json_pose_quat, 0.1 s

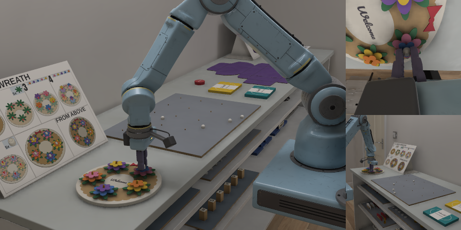R 473 286 45, 0 1 -100, 24 -97 0, 13. Base. Camera -142 1138 563, 48 -81 -34, -86 -51 -3
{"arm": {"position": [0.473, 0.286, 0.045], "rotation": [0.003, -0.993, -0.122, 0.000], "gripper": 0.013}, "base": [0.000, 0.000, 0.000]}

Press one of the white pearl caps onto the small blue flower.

{"arm": {"position": [0.473, 0.286, 0.047], "rotation": [0.004, -0.992, -0.122, 0.001], "gripper": 0.000}}
